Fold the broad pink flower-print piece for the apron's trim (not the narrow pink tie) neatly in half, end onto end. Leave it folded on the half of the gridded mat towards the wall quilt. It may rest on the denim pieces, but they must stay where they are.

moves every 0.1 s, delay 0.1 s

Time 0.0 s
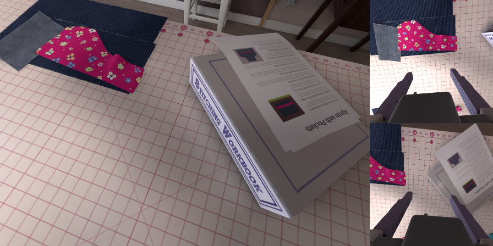C569 R505511298500600500595500468080e546459260 L439511304500600500595500468080e398459268

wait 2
L501501503501501501500
L503503507502503502500
L506506512503505503500
Re500500501 L510508517504507503500e511510514
Re500500501 L514511520505509503500e515515516
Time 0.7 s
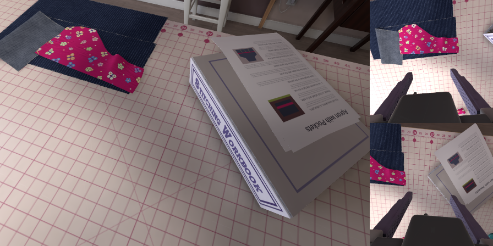C569 R505511298500600500595500468080e546459260 L441513308497600504593504462080e400460272

L519515521506509503500e519520518
L523519522506510502500e521523517
L527523520505509501500e522528515
L529527517504508500500e524533512
L529531512504507499500e525538507
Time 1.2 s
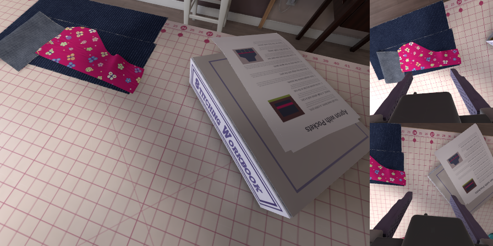C569 R505511298500600500595500468080e546459260 L451521317495599511586510450080e408470278

L528536507502505497500e524542500
L525538501500502496500e523543494
L521540495498499497500e523543489
L515542490497497498500e521541485
L510541486495496498500e518537481
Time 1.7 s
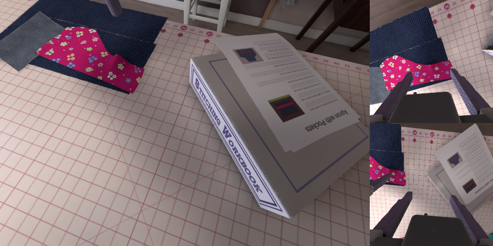C569 R505511298500600500595500468080e546459260 L463539318499599511584507446080e420489278

L505538483495495499500e516532479
L502534481494494499500e513527479
L499529481495495500500e510522481
L498522485495496500500e508516485
L498514489497497501500e506510490
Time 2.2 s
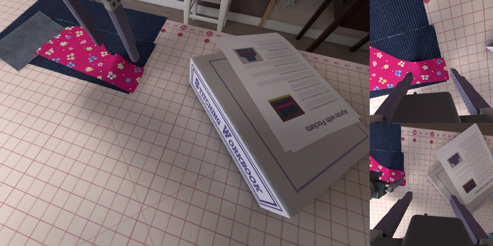C569 R505511298500600500595500468080e546459260 L465556310501600502588501453080e428504269

L499507495
hold
L500500500
hold
hold
L500504500500500500460
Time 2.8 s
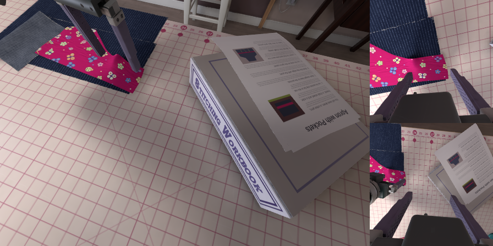C569 R505511298500600500595500468080e546459260 L464559308500600500589500455080e429507266

L501508499500501500460
L501512498500501500460
L501513499
L500514499
L500514500500500500460
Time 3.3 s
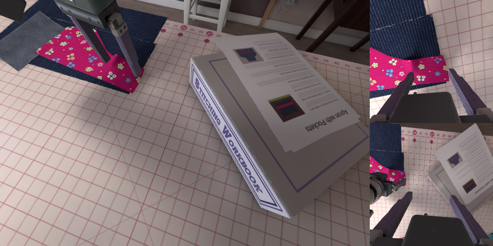C569 R505511298500600500595500468080e546459260 L465563308500600500589500455070e429507265

L500513500500500500463
L500510500
L500507500
L500504500
L500502500
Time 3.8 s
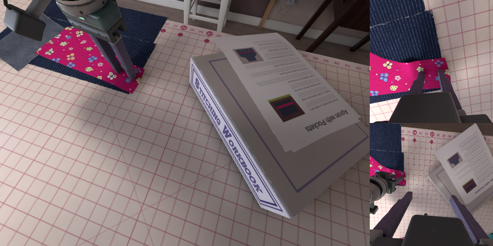C569 R505511298500600500595500468080e546459260 L465568307500600500589500455028e430508264

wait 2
L500501500500500500490
L501501500500500500490
L502501499500500500490
L503501498500500500490
L504502498500500499491
L504502497500500499491
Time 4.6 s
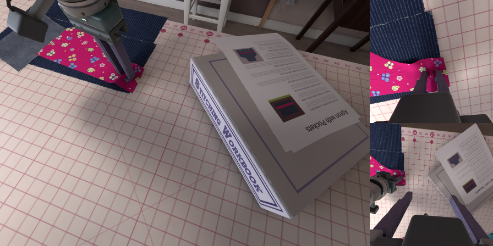C569 R505511298500600500595500468080e546459260 L465568307499600500589501455018e430509264

L505501497499500500491
L505501497499500500494
L504502497
L503500497
L501493498
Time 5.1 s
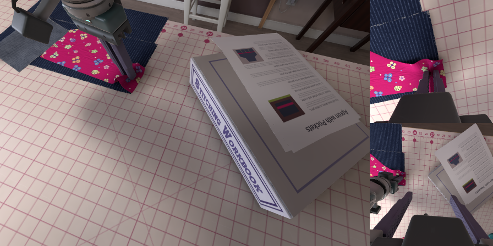C569 R505511298500600500595500468080e546459260 L467568307500600500589500455005e431509264

L498484500
L490475505500500499495
L485472508
L488480506499500499500
hold
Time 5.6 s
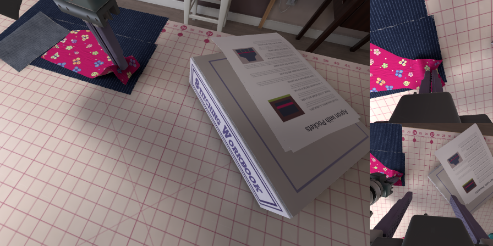C569 R505511298500600500595500468080e546459260 L463559308501600500589499454002e428506266

L499499500
hold
hold
L489490505500500499500
L478481511499500498500e483487506
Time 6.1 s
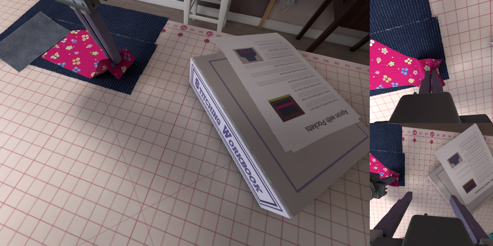C569 R506511298500600500595500468080e546459260 L462557309502600499589498454002e427506266

L465478517499500498500e475480509
L461483520498500498500
L458490520499500498500
L458497521499499498500
L459506519499499498500
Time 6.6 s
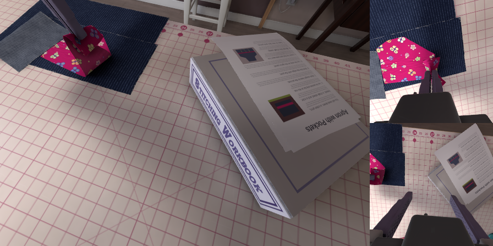C569 R505511298500600500595500468080e546459260 L445550317505600497589494454002e418498269

L464512517499500498500
L470518514500500498500
L476522512500500499500
L484524508500500499500
L490521505
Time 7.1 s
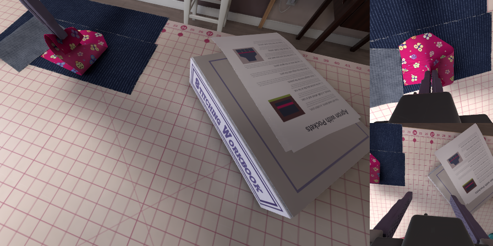C569 R505511298500600500595500468080e546459260 L430558324509599495589490455002e417494272

L495517502
L498513501500500500516
L500507501
hold
hold
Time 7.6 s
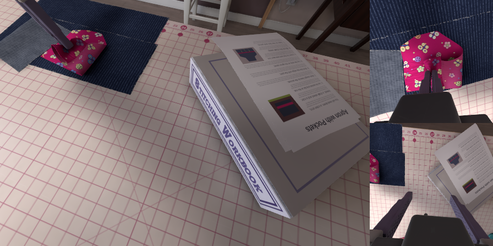C569 R505511298500600500595500468080e546459260 L428564325510599495589489455005e420495273

hold
hold
L500499500
L499495500
L499489500500500500504
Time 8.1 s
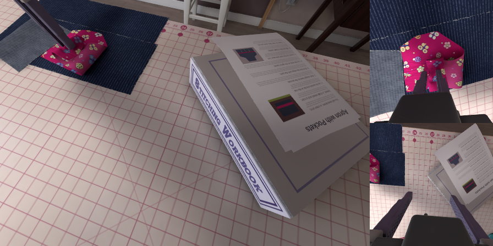C569 R505511298500600500595500468080e546459260 L428564325510599495589489455018e420495273

L498481501
L497476501500502501507
L497475502500512503500
L499477501500525506506
L506483498500536509500
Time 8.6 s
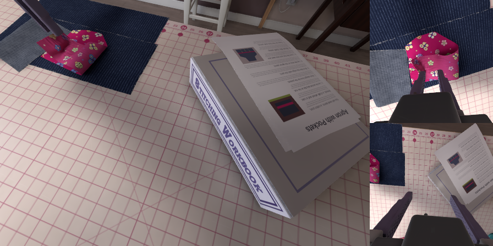C569 R505511298500600500595500468080e546459260 L427554326506600495584492446030e417493273

L513488493500543511506
L519493490499547513500
L521497489499548513503
L518502491499548512500
L514508492499547511500
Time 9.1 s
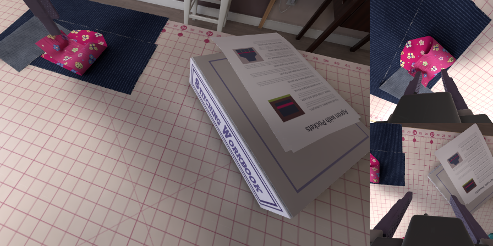C569 R505511298500600500595500468080e546459260 L434549322483599498526503404041e418492275

L514513493499544511500
L517516492500539510500
L518516491500532508500
L515515492500523505500
L510509495500512503500
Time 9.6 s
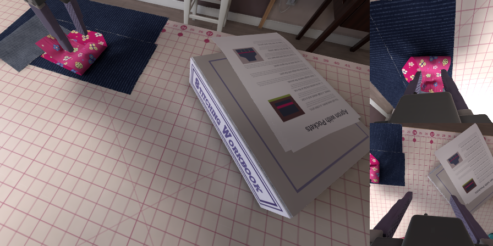C569 R505511298500600500595500468080e546459260 L442556318470594514461501408041e419495273

L504504498500505501500
hold
hold
hold
L493510505
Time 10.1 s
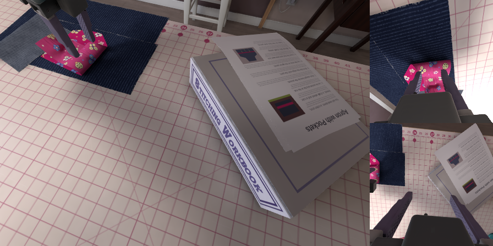C569 R505511298500600500595500468080e546459260 L444558317470594516454500411041e419496273

L486519509
L488521508
L495516503
L502510499
L504506498
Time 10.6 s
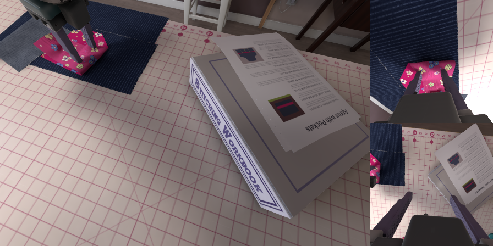C569 R505511298500600500595500468080e546459260 L440565320469594516455500411041e420497272

L506504498
L506503497
L504504498
L502506499
L500505500
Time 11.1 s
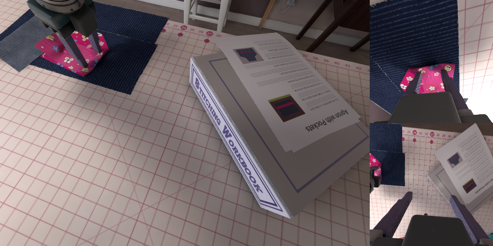C569 R505511298500600500595500468080e546459260 L442567319469594516455500411041e422498272

L500501500
L498496500
L495491502
L484491508
L473495514
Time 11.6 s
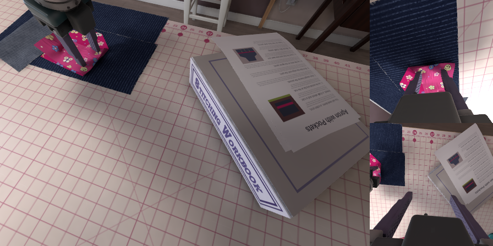C569 R505511298500600500595500468080e546459260 L440565320470594516454500411041e420497272

L464500518
L460502519
L461502518
L464502517
L470503514
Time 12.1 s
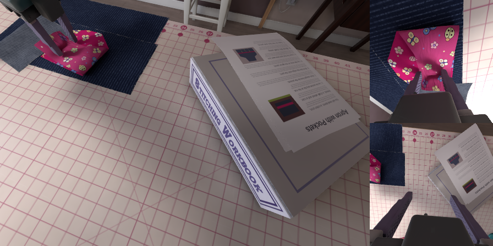C569 R505511298500600500595500468080e546459260 L423566328470594515455500411041e416493272

L477503512
L487503507
L493502504
L497496502
L499487501500500500540
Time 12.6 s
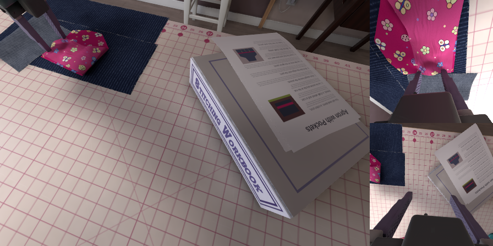C569 R505511298500600500595500468080e546459260 L415567332470594516455500411041e416492273

L503472498
L508459496
L511449494
L510448495
L506464496
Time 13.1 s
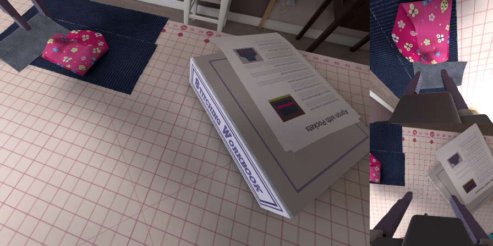C569 R505511298500600500595500468080e546459260 L418550330470594516454501411041e410487272

L503484498
hold
hold
L500500500
hold
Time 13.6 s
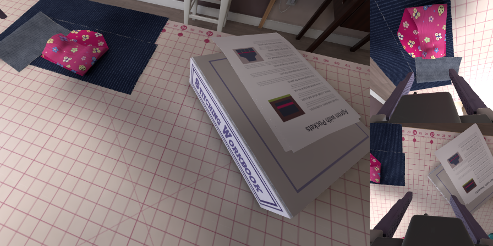C569 R505511298500600500595500468080e546459260 L419543330470594516455500411080e409484273

hold
hold
hold
hold
hold
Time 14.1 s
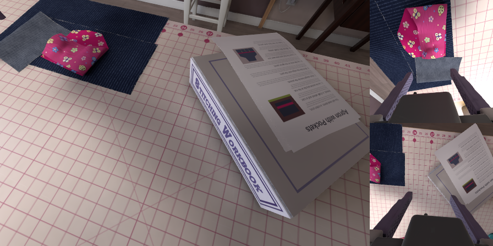C569 R505511298500600500595500468080e546459260 L419543330470594516455500411080e409484273

hold
hold
hold
hold
hold
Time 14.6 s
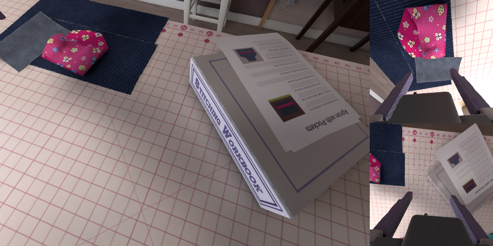C569 R505511298500600500595500468080e546459260 L419543330470594516455500411080e409484273

done
